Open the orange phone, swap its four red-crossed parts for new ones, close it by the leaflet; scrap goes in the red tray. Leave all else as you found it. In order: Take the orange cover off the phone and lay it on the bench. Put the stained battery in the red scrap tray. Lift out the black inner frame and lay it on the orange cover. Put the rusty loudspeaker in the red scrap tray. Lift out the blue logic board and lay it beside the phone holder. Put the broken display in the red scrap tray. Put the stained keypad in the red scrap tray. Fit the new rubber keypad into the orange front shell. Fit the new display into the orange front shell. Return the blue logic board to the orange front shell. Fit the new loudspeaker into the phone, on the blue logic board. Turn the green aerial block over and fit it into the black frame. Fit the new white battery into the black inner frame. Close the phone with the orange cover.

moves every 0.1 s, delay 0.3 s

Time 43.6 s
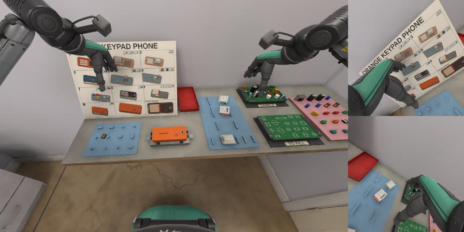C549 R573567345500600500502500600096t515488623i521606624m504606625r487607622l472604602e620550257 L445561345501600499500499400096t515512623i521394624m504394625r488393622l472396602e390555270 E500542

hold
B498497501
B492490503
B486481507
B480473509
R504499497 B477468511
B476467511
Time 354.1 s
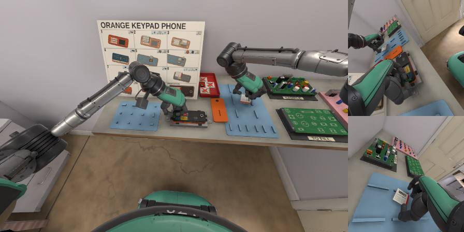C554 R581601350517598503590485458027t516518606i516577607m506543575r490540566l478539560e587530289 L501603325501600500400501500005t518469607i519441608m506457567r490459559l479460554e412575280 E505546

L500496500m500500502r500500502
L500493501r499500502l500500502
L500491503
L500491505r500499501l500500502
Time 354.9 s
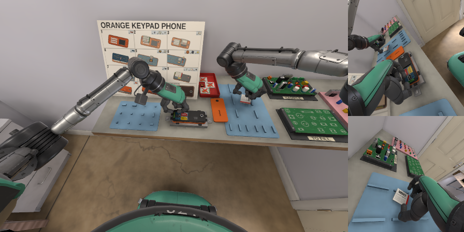C554 R581601350517598503590485458027t516518606i516577607m506543575r490540566l478539560e587530289 L501599327501600500400501500005t518467607i518438608m506457574r490460565l478461559e413573282 E505546

L500499501
hold
hold
hold
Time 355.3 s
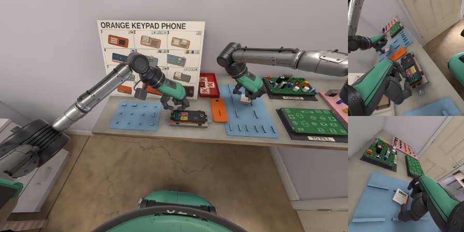C554 R581601350517598503590485458027t516518606i516577607m506543575r490540566l478539560e587530289 L502597328501600500400501500005t518467607i518438608m506457574r490460566l479461559e414573283 E505546

hold
R502505500500499502500 L492491499
R504509499499499503500 L483483499
R504509499499500503500 L471480499
R502507500 L460481497
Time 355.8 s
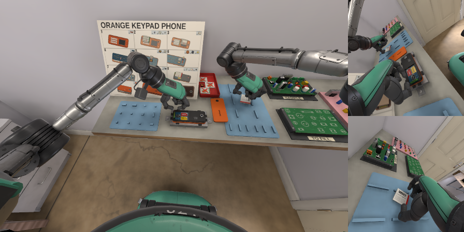C554 R581601350516599503590486459027t516518606i516577607m506543575r490540566l478539560e587531289 L500596328501600500400501500005t518467607i518438608m506457574r490460566l479461559e413572283 E505546

R501504500 L453484495
L451487494
L454489494
L460490494
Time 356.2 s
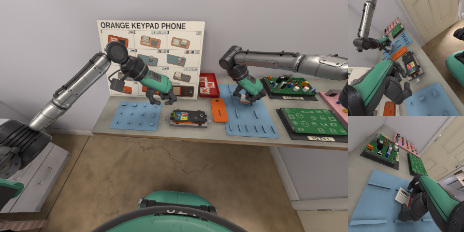C554 R582605350514599502590488459027t516518606i516577607m506543575r490540566l478539560e588532288 L482587327501600501400501500005t518467607i518438608m506457574r490460566l479461559e402568278 E505546

R500500500 L469492496
L479494497
L490497499499500501500
L497499500
